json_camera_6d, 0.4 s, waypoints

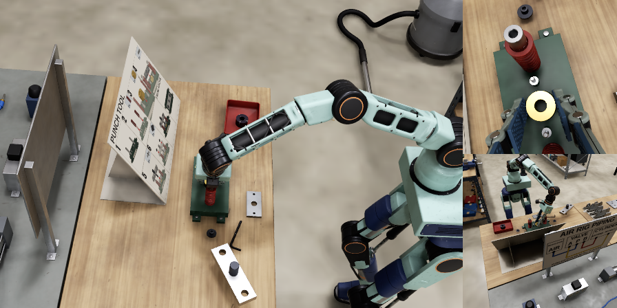R -59 74 1816, -7 24 97, 100 7 5, 38. Base. Camera 2410, 8 -63 -77
{"arm": {"position": [-0.059, 0.074, 1.816], "rotation": [0.058, -0.968, 0.245, 0.996, 0.072, 0.052], "gripper": 0.038}, "base": [0.000, 0.000, 0.000]}

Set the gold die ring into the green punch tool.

{"arm": {"position": [-0.059, 0.074, 1.816], "rotation": [0.058, -0.968, 0.246, 0.996, 0.073, 0.052], "gripper": 0.053}, "base": [0.000, 0.000, 0.000]}
